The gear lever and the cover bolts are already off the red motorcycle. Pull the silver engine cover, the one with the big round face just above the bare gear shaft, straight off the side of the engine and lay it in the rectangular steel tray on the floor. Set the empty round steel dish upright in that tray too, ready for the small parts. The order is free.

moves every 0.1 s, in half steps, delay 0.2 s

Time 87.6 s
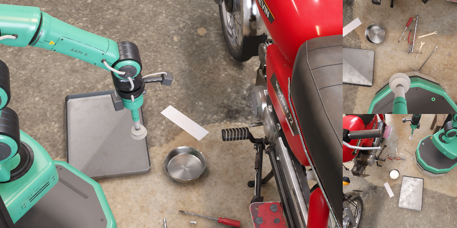C549 R472766468504600507532506405040e403657447

hold
R502508507501496498500
R507520519499488496500
R513536531501480492500
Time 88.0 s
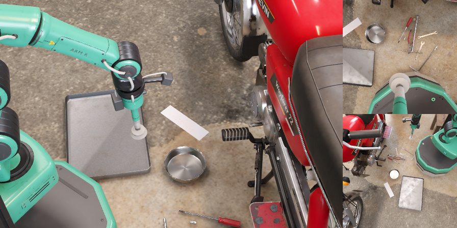C549 R472766469504600508533506406040e403657447

R517550543502474488500
R518556550501470484500
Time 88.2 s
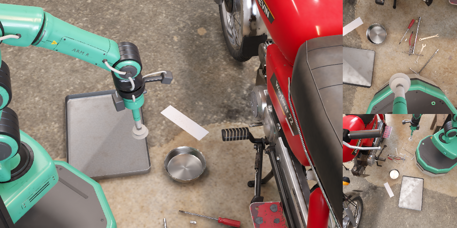C549 R474770472506599508540505408040e406658448

R519558552502468482500
R523560554502468482500
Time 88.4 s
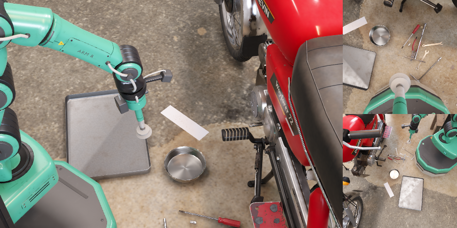C549 R476777477511599509550502414040e410659450

R522562555501468484500
R521562557502468482500
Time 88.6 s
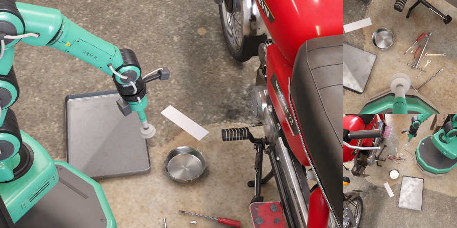C549 R478784483516598511561498421040e415661454

R521564557502470482500
R521566557502470482500
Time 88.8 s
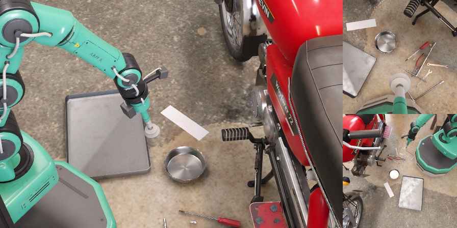C549 R481791490521597513570494429040e420663458

R523566560502468482500
R524570562502468482500
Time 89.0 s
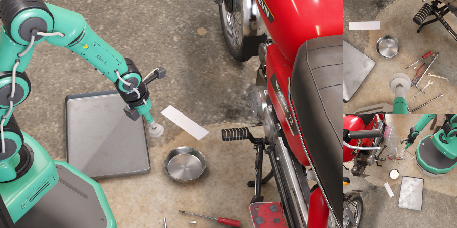C549 R483798496526595516577490437040e426667463

R525572567499468483500
R523572571498468487500
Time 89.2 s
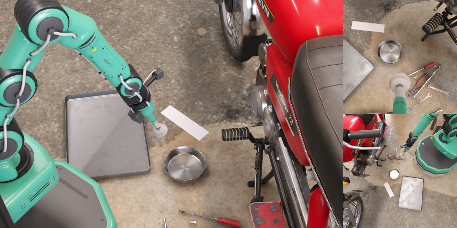C549 R486806503530594519583484447040e432673469

R523572571497468489500
R524574569497468491500
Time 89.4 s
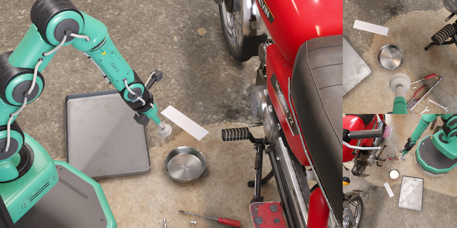C549 R489814510532592521588479458040e437680475

R522574568497470491500
R521564559497474491500
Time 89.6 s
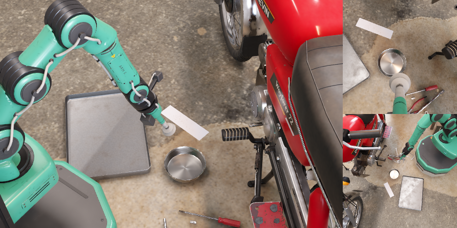C549 R492823518532592524592476470040e442688481

R516550547498478493500
R509530530499486496500
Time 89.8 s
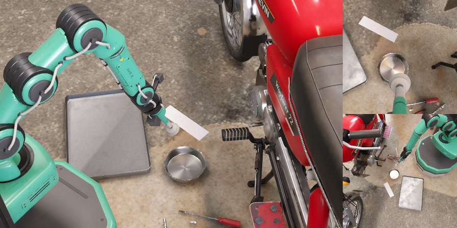C549 R494830525532591525594472480040e445696486

R503510511
hold
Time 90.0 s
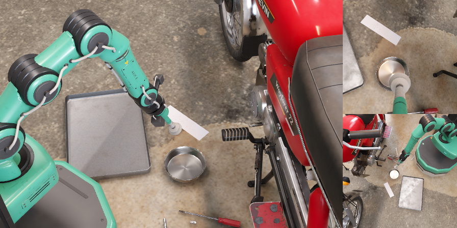C549 R495834528532591527594471486040e446700488

hold
hold
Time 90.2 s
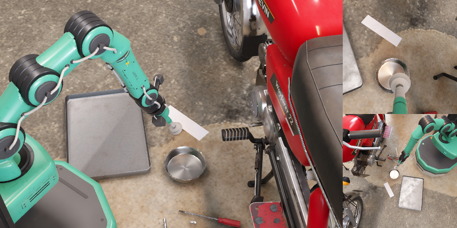C549 R495834529533591527594470486040e446700489

R500500500
R500498500
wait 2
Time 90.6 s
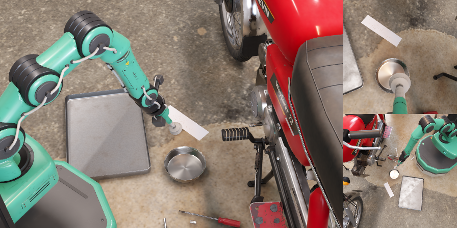C549 R495835529533591527594470486040e446700489

R501498498
R501502498
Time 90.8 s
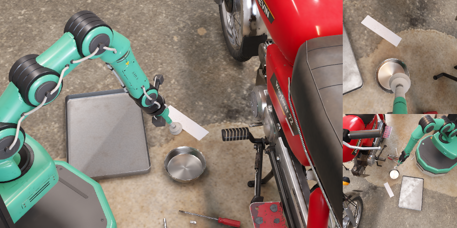C549 R495834529533591527594470486040e446700489

R501512498e500514500
R500524500e499526502
R498536499e501536503
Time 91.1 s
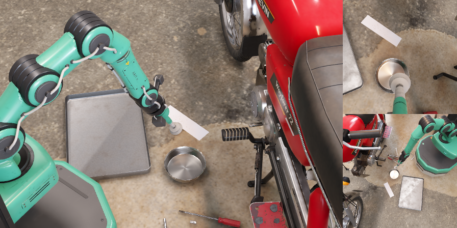C549 R495835528533591527594470486040e446702489

R500542500e503542503
R500540500e502542501
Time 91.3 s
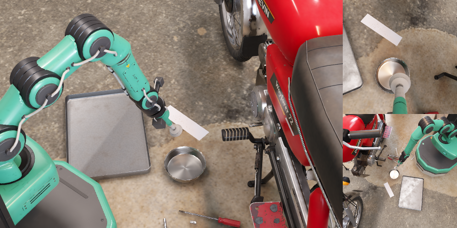C549 R495838529533591527594470486040e447706489

R502538501e500540500
R500538500e500540500
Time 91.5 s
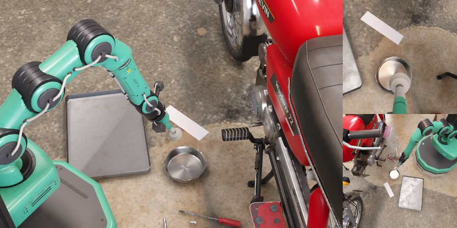C549 R495844528532591527594470486040e447710489

R500534500e500536500
R500530500e500532500
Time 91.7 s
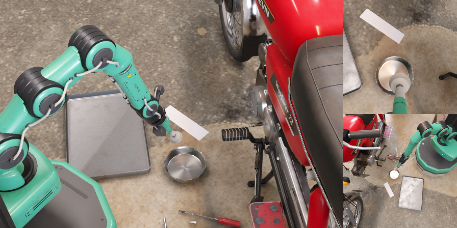C549 R495848529533591527594470486040e447715489

R500532500e500534500
R501534498e500534500
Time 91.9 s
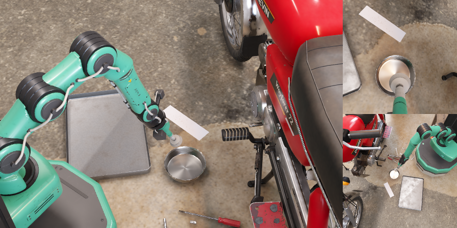C549 R495852529533591527594470486040e447719489

R501532498e500534500
R500530500e500532500
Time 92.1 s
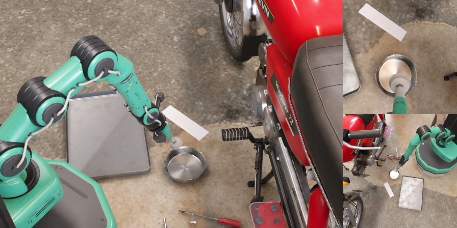C549 R495856529533591527594470486040e447722489

R500530500e499532502
R500528500e499530502
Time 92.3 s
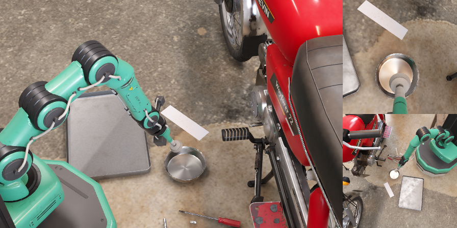C549 R495860528533591527594470486040e447726489

R500528500e499530502
R498526499e498528499
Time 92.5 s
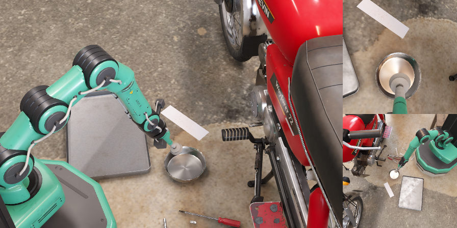C549 R495863528533591527594470486040e447729489

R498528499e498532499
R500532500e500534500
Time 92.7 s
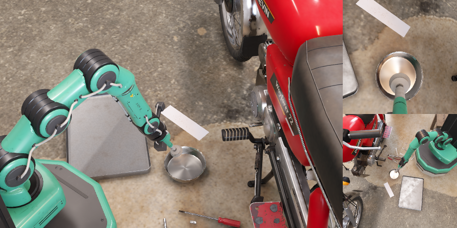C549 R495866529533591527594470486040e447733489

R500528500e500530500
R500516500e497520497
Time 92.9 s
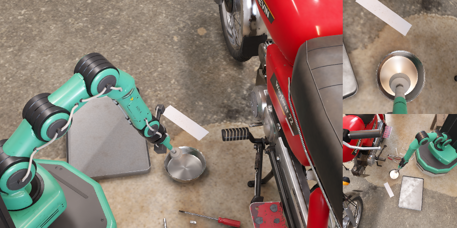C549 R495870528533591527594470486040e447736489

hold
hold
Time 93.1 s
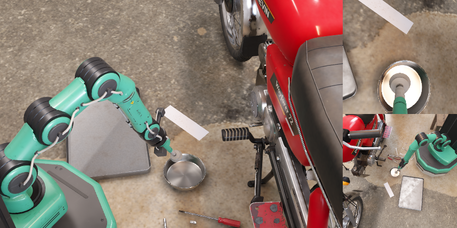C549 R495873528533591527594470486040e446739489

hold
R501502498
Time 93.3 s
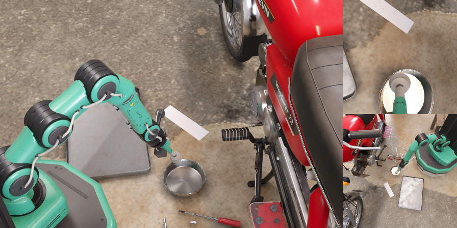C549 R495873529533591527594470486040e446739489

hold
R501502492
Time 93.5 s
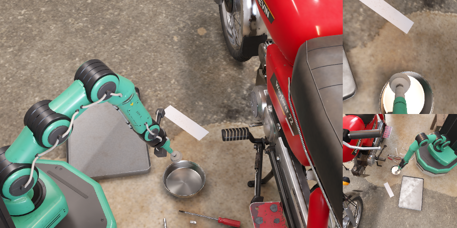C549 R495873529533591527594470486040e446739489

R502508473500504500500
R504518449500510500500
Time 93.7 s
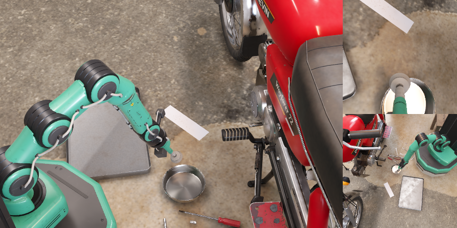C549 R495873528533591527594470486040e447739488

R507526425497514501500
R513538427497514501500
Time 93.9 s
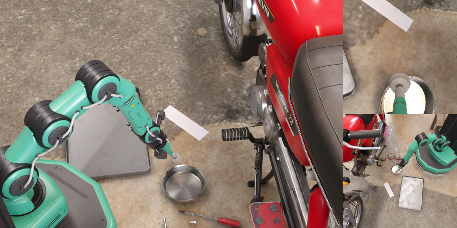C549 R496874524533591526594470484040e448739487

R519556454499510502500
R523562482500506500460
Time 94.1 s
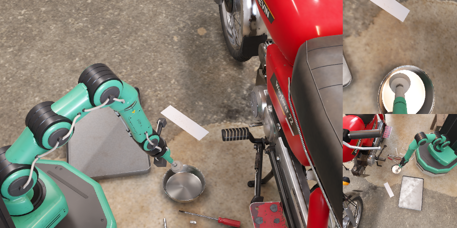C549 R497877516534591524593471479040e451742484

R521548500
R513532506
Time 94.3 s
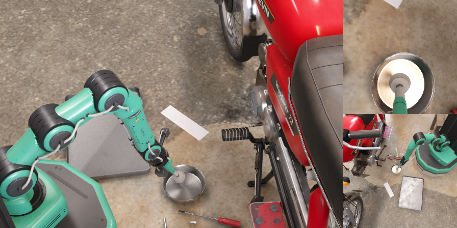C549 R499884512534591522593472476040e454748483

R510522507
R507520504
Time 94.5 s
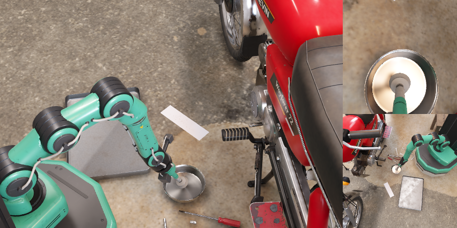C549 R501889512534591522592471475000e456752484

R505522504
R504520501
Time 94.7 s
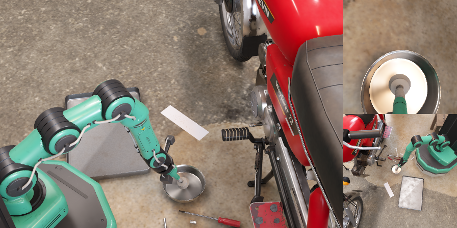C549 R502891513535591522592471475000e456754485

R498514499
hold
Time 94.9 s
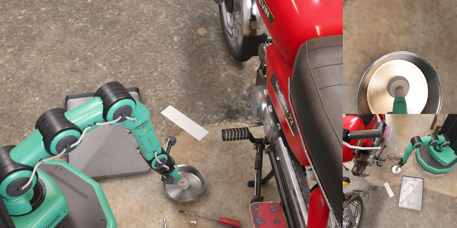C549 R503893514534591522592471475000e456755485

hold
hold
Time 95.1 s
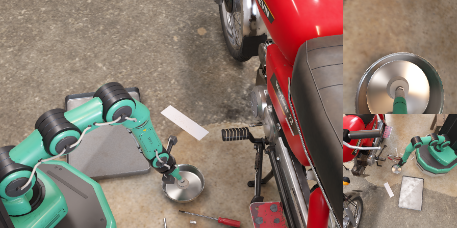C549 R503893514533592521593472475000e456756485

R496490501504500493500
R491466503507498492500
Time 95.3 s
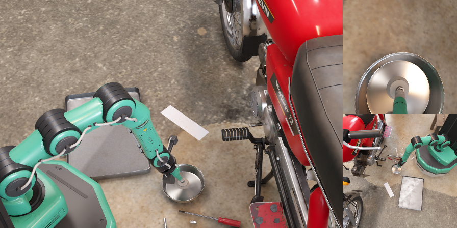C549 R503893514532592520593473476000e456756485

R484432512507496492500
R472412516504494493500
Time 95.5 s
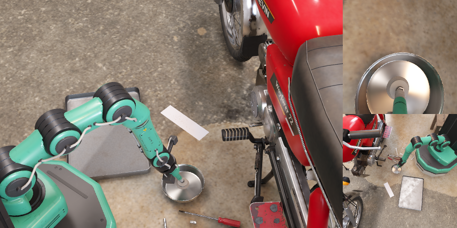C549 R502891514534592521593471475000e455753485

R450422524504490495500
R429444532503486497500
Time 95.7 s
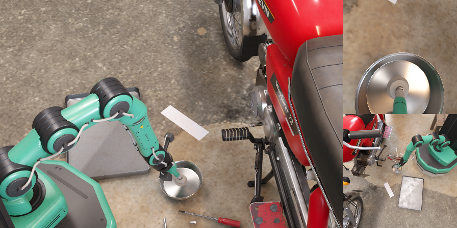C549 R500883515536590524592470477000e452744485

R416470538501482498500
R411490543500478500500
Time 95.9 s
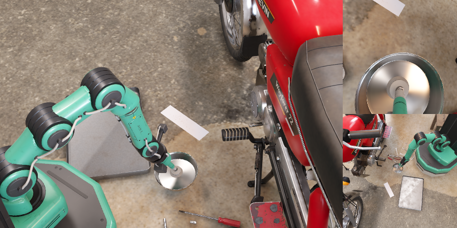C549 R493875518536590526593469480000e447737486

R406500543499476502500
R408500544500476500500
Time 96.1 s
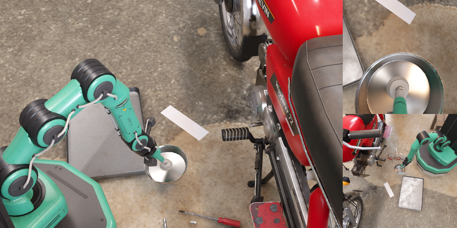C549 R484872522534590528594469487000e442735489

R406500543500476500500
R407500541499476502500
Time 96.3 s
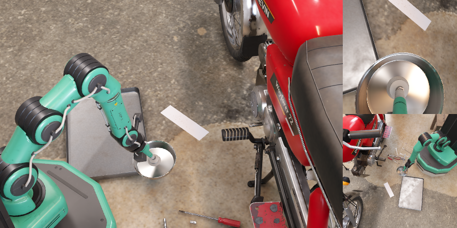C549 R473873527530591530595469496000e437734493

R409500542501476503500
R409500542501474503500
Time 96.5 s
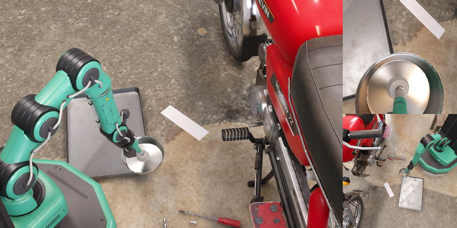C549 R463873532527591531595470505000e431733497

R409508542499474502500
R413520541497476501500
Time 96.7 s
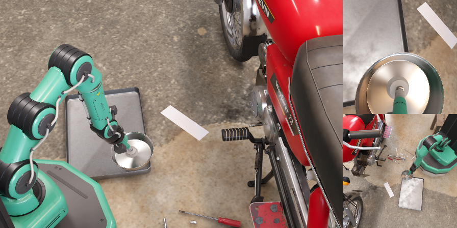C549 R453873537523591533595471514000e426733500

R424544534495478503500
R443564526492482504500
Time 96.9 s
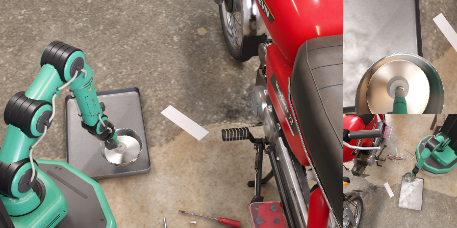C549 R443874542519592534593472524000e420734504

R465570516492490504500
R482560509495496503500
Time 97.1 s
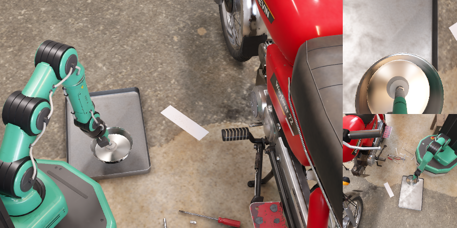C549 R435880545515594532591474532000e417740509

R492540504499498502500
R499524502502498501500
